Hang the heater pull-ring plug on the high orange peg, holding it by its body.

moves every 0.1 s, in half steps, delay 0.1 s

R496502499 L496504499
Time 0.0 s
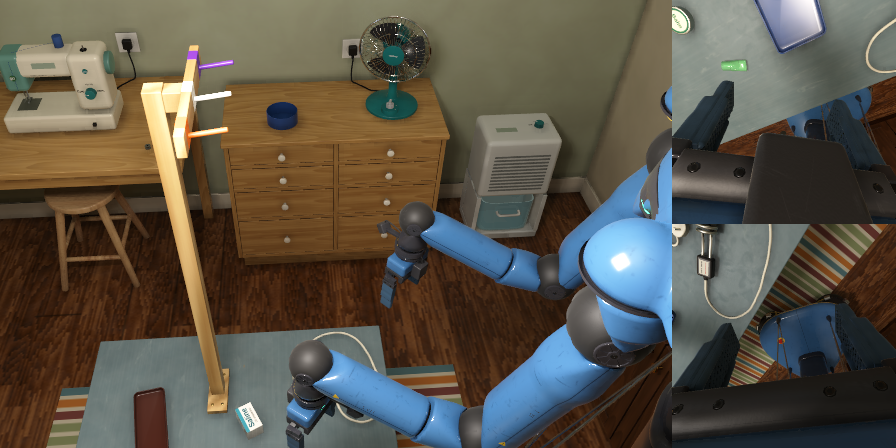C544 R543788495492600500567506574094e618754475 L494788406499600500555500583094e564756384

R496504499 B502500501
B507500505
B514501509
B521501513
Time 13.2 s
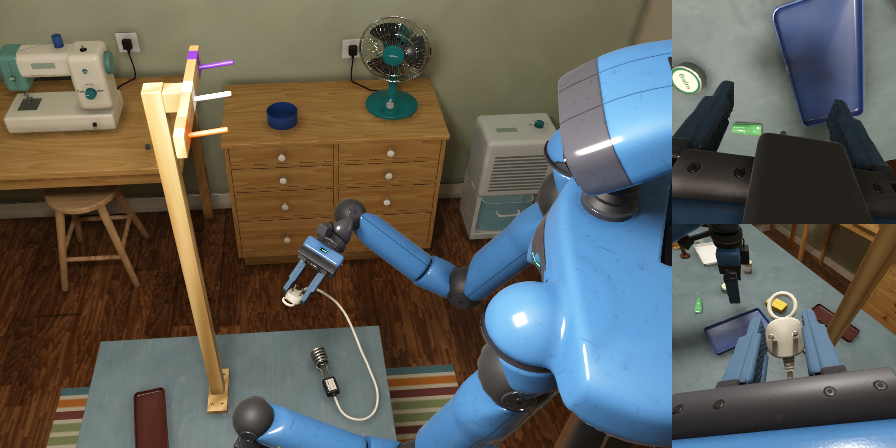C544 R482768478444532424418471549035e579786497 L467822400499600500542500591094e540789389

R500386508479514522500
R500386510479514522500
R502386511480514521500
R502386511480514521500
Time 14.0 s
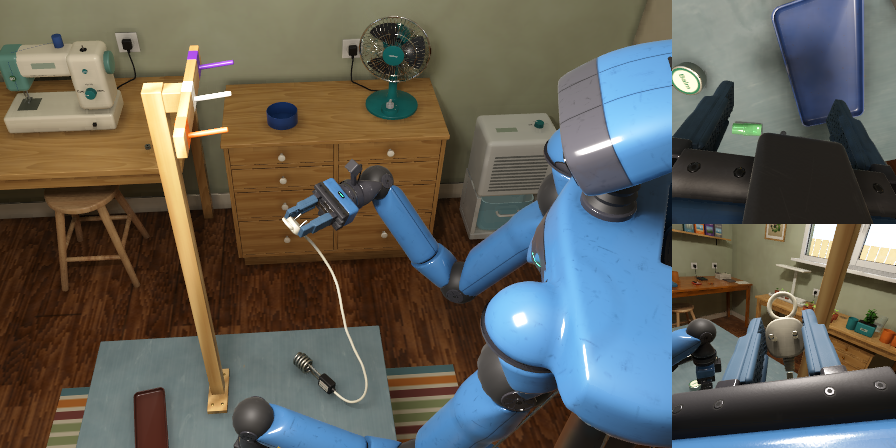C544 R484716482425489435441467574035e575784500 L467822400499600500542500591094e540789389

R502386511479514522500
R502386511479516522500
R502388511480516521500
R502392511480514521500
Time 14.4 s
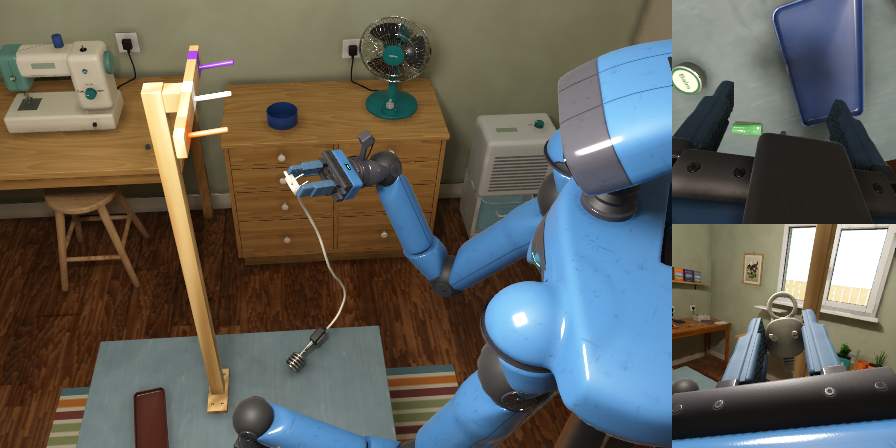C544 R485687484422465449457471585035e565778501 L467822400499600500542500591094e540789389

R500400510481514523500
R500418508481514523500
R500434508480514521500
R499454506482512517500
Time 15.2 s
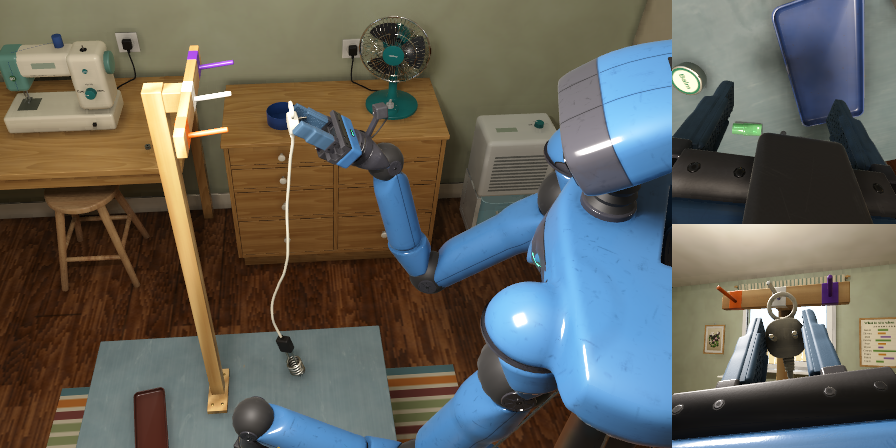C544 R486660486427437473479484596035e556772497 L467822399499600500542500591094e540789389

R496502501500500502500
hold
hold
hold
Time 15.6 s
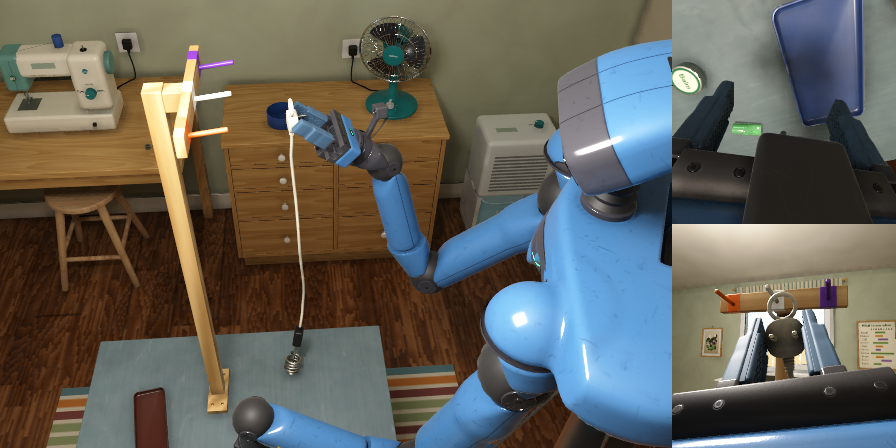C544 R486659486428436474479484596035e556772496 L467822400499600500542500591094e540789389

hold
hold
hold
hold
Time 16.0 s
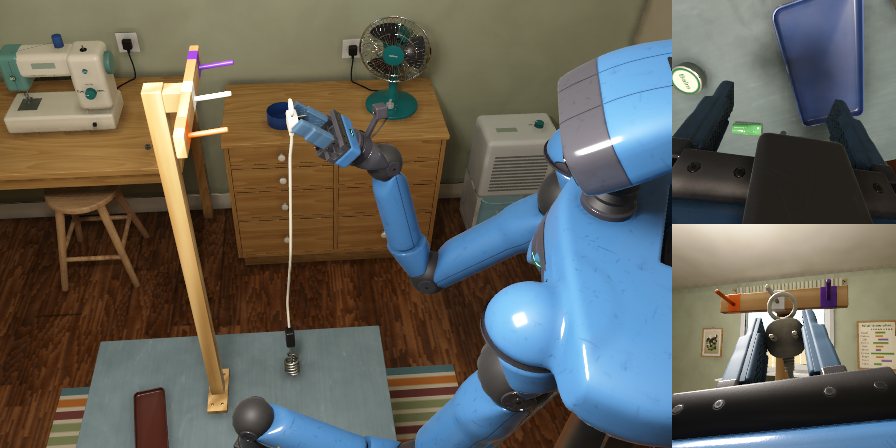C544 R486659486428436474479484596035e556772496 L467822400499600500542500591094e540789389

hold
hold
hold
R496498499
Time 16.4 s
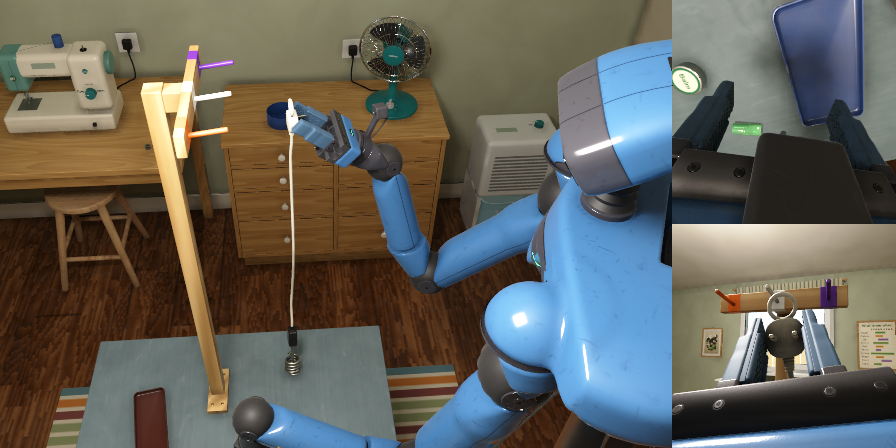C544 R486659486428436474479484596035e556772496 L467822400499600500542500591094e540789389

R493492495
R485482483
R477474471
R477464463
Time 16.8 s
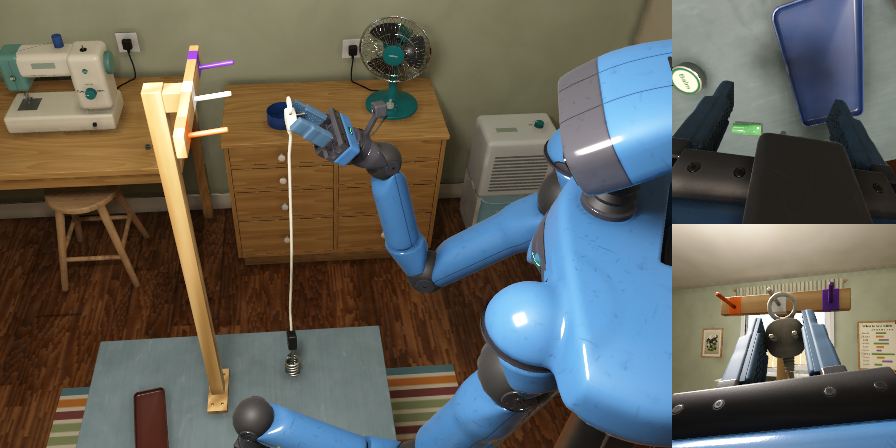C544 R485656484428436473479484596035e552769494 L467822400499600500542500591094e540789389

R479456459
R486454458
R492456458
R496466458
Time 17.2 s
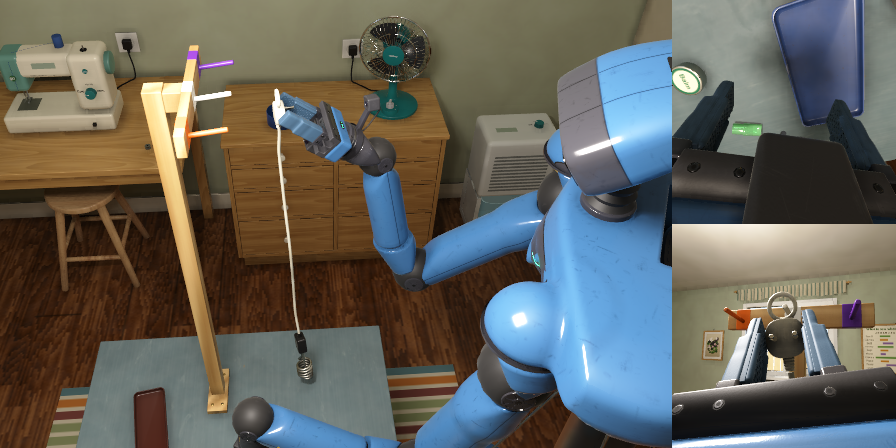C544 R482647476428436473479484596035e545763490 L467822399499600500542500591094e540789389

R500478457
R503492456
R501498455
R492502456
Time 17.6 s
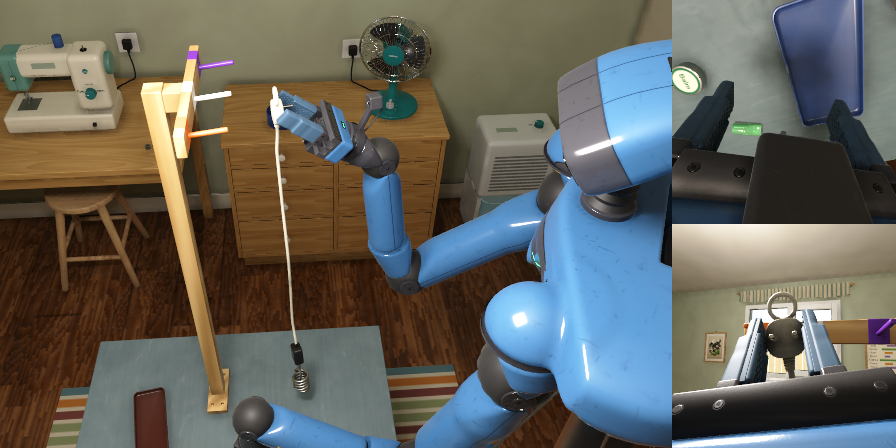C544 R482642465427436474479484596035e541758481 L467822400499600500542500591094e540789389

R482504456
R470506457
R459506457
R453506458
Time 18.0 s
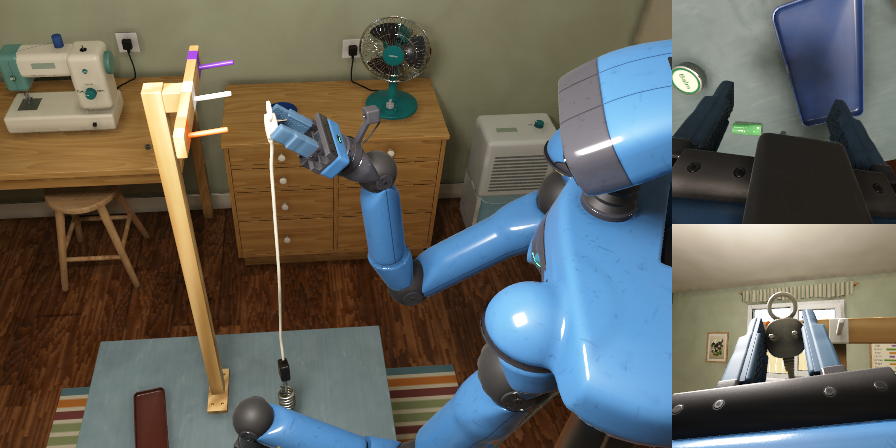C544 R478642455428436474479484596035e541757474 L467822400499600500542500591094e540789389

R450506462500502500500
R454506473
R463506483
R467506494
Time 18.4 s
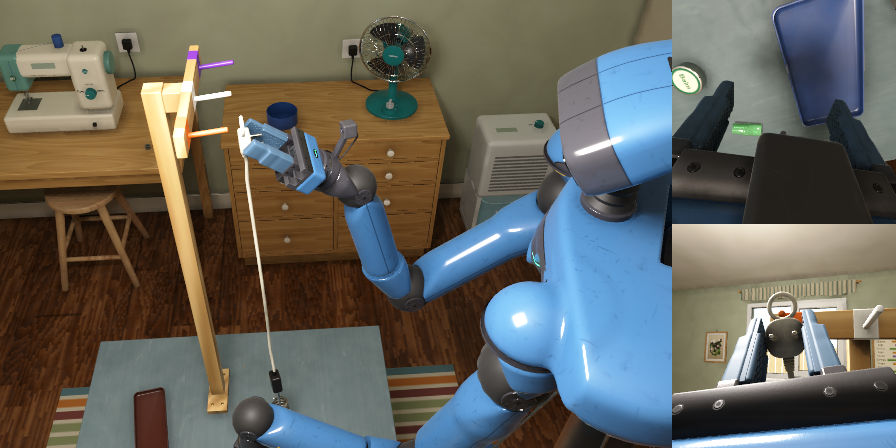C544 R469643448427436474480484597035e540755470 L467822399499600500542500591094e540789389

R470506498
R471506501
R469506500
R469506500
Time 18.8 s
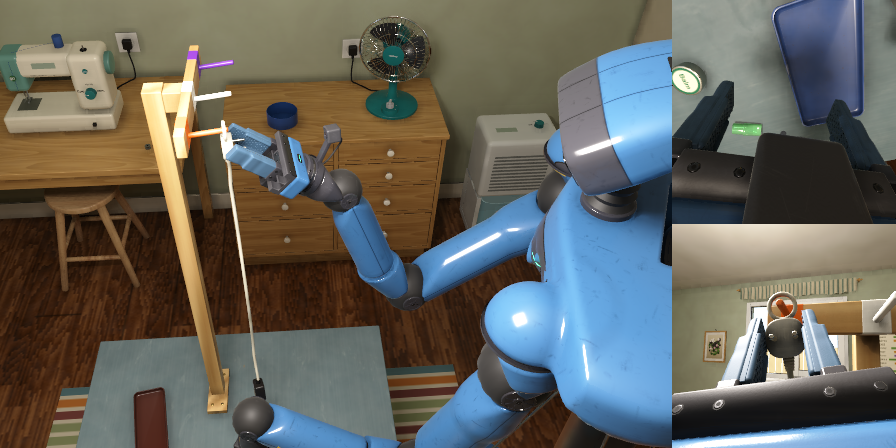C544 R463644446427436474480484597035e539753470 L467822400499600500542500591094e540789389

R470508498
R469508500
R471510501
R474512499
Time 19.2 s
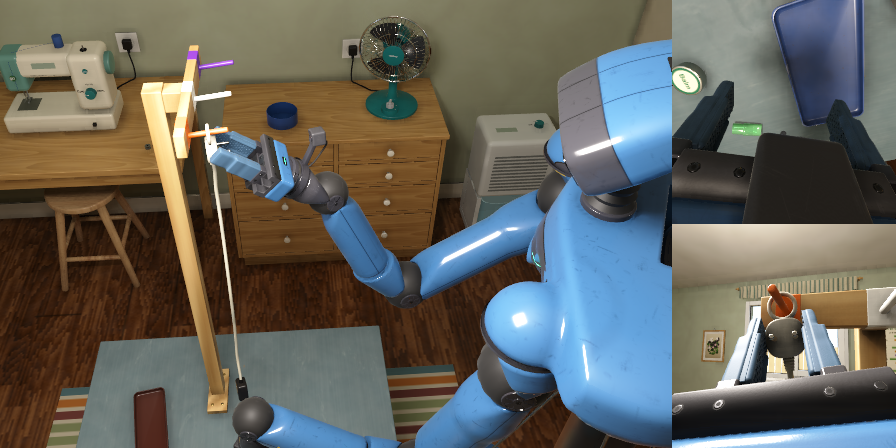C544 R457645446427436474480484597035e538752470 L467822399499600500542500591094e540789389

R478512500
hold
R494506501
hold
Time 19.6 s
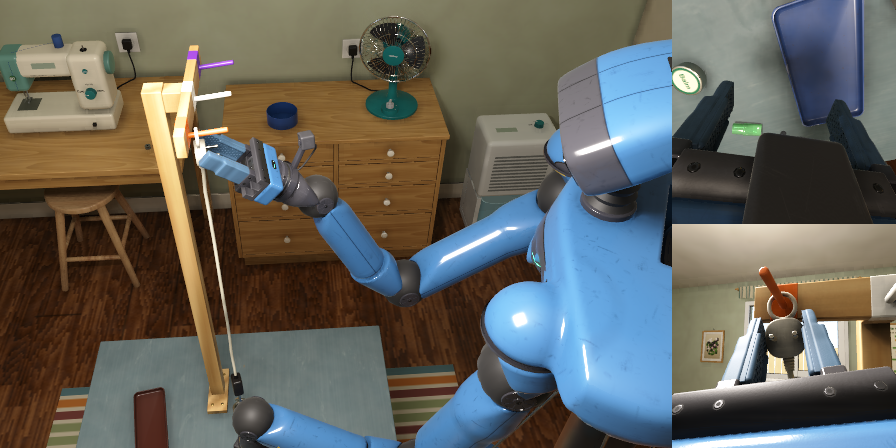C544 R454646446427436474480484597035e537751470 L467822399499600500542500591094e540789389

hold
hold
R495504503500500500500
hold
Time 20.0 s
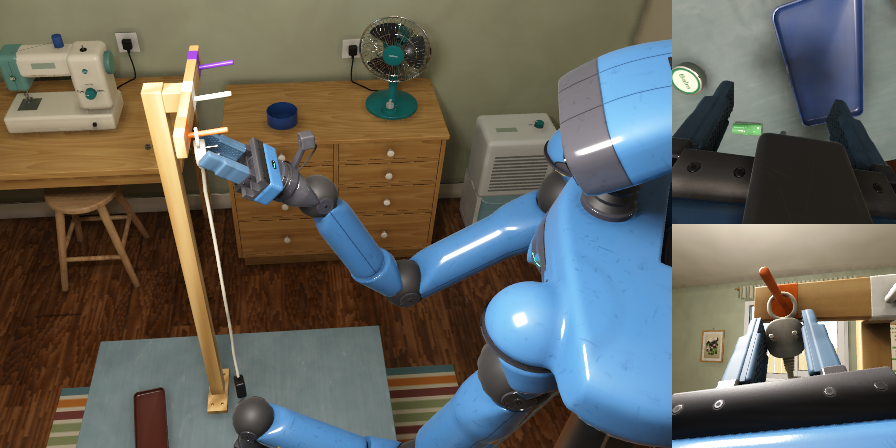C544 R454646446427436474480484597035e537751470 L467822400499600500542500591094e540789389

hold
hold
R495504503500500500527
hold
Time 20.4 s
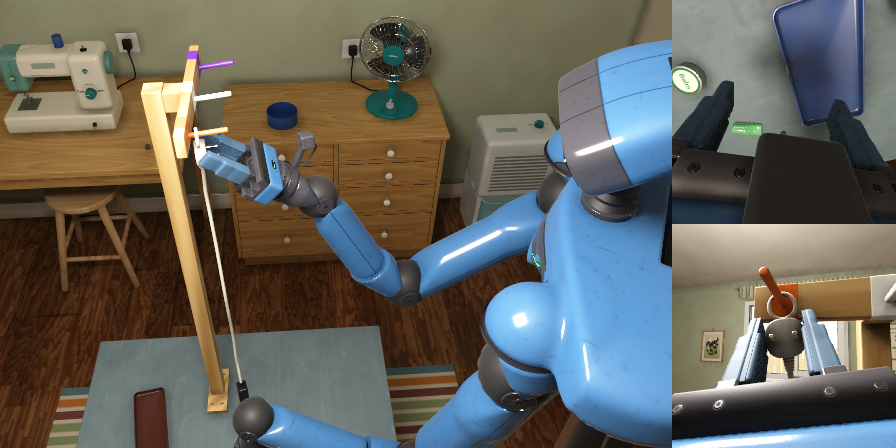C544 R454646446427436474480484597035e537751470 L467822399499600500542500591094e540789389

hold
hold
hold
hold
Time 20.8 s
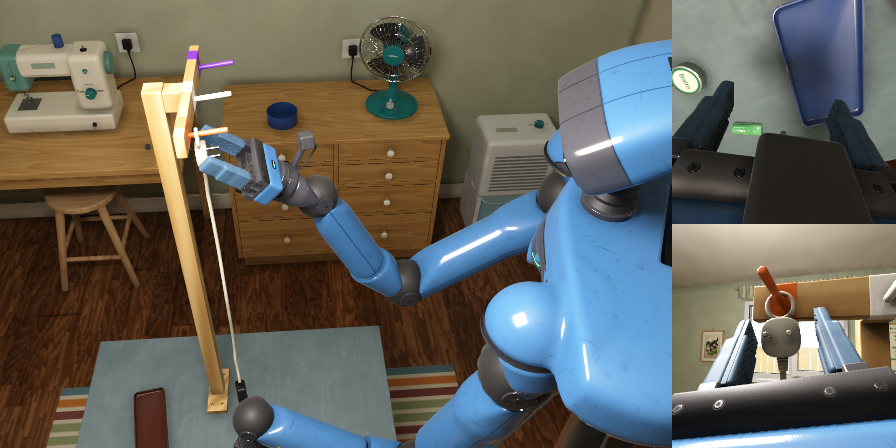C544 R454646446427436475480484597062e537752470 L467822400499600500542500591094e540789389

R498504500500500500503
R504508501
R513516505502498498514
R531524510
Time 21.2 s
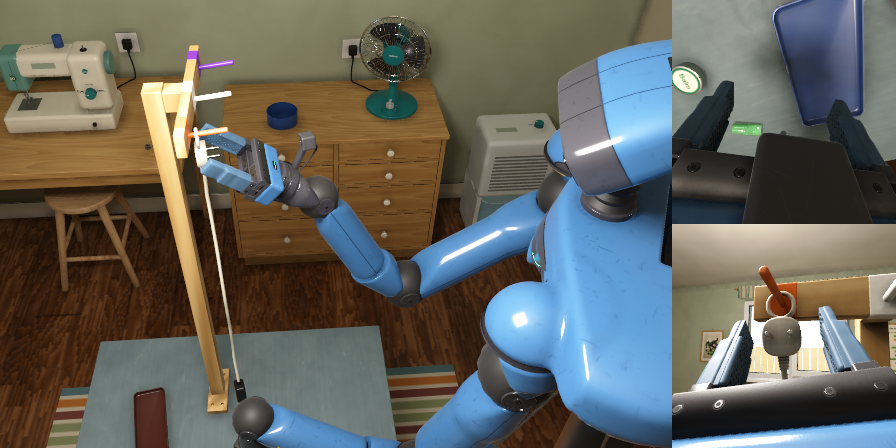C544 R455647446427436474480484597072e539753471 L467822399499600500542500591094e540789389

R546530513500500500515
R564536517
R572538518
R566534517
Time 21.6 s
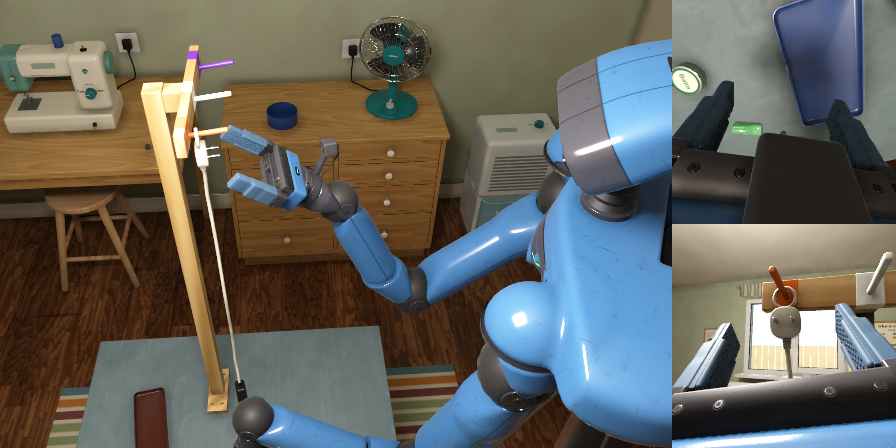C544 R465653449427437474480484597094e544761472 L467822400499600500542500591094e540789389

R553526512
R535518509
R517512505
R506508503
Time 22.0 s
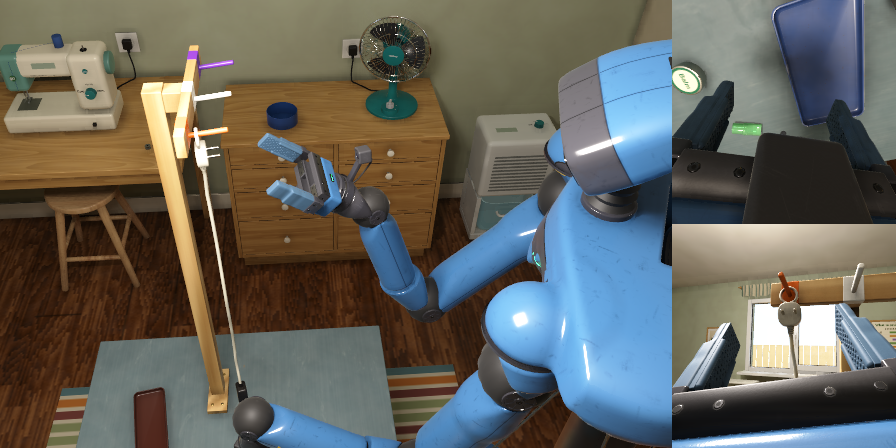C544 R478658451427437474480484597094e552769474 L467822400499600500542500591094e540789389

hold
hold
hold
hold
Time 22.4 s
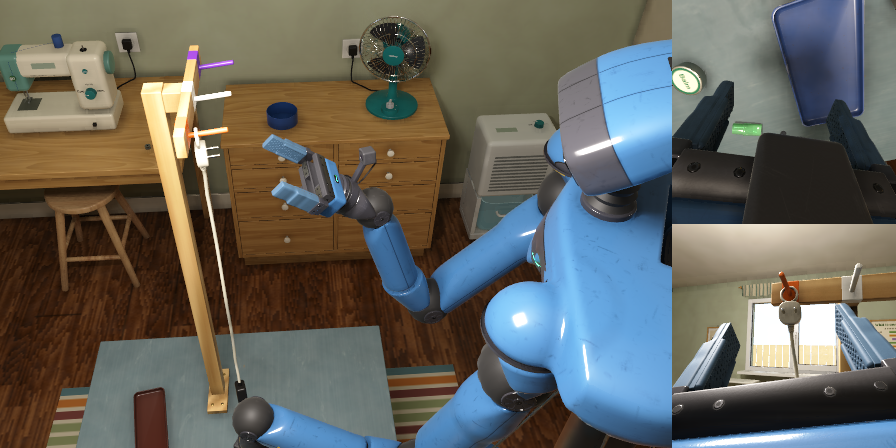C544 R479659452427437474480484597094e552770474 L467822399499600500542500591094e540789389

hold
R496502499
hold
R496502501
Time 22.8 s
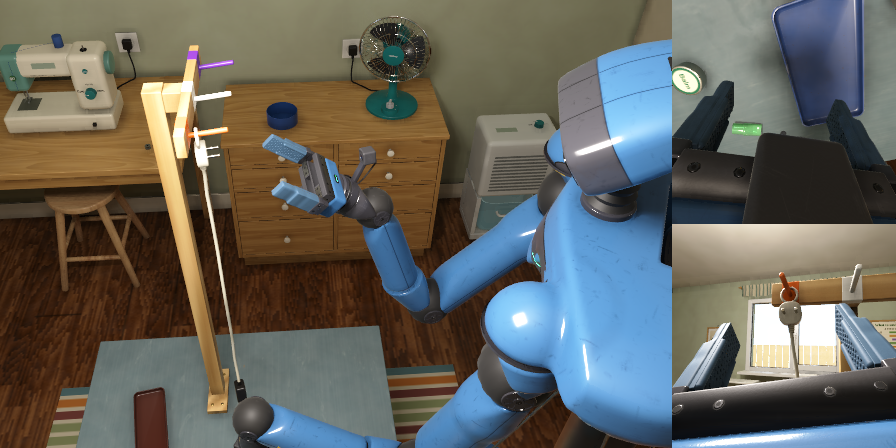C544 R479658452427436474480484597094e552770474 L467822400499600500542500591094e540789389

hold
hold
hold
hold
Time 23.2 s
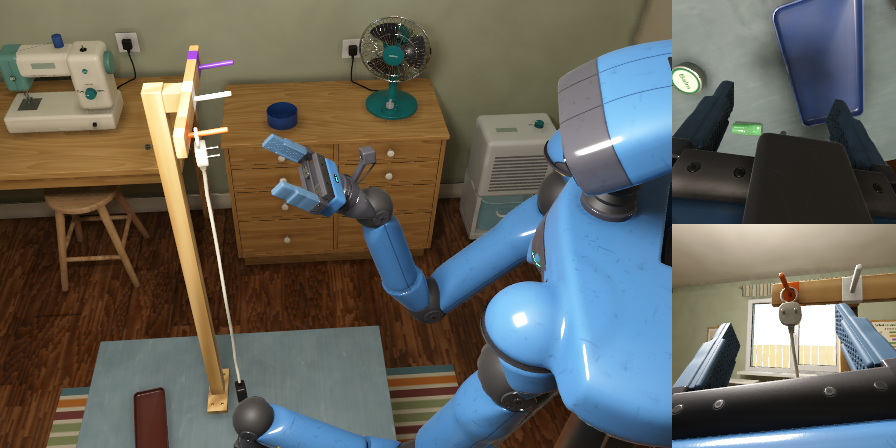C544 R479658452427436474480484597094e552770474 L467822400499600500542500591094e540789389

hold
hold
hold
hold
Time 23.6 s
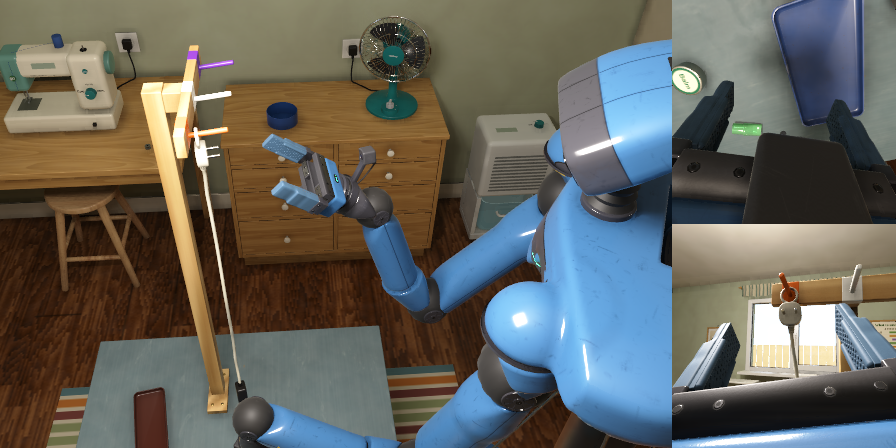C544 R479658452427436474480484597094e552770474 L467822400499600500542500591094e540789389

hold
hold
hold
hold
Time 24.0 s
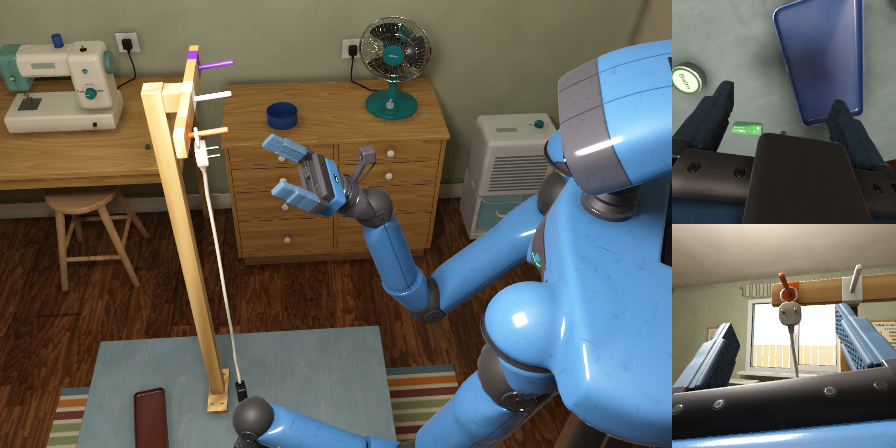C544 R479658452427436474480484597094e552770474 L467822400499600500542500591094e540789389

done
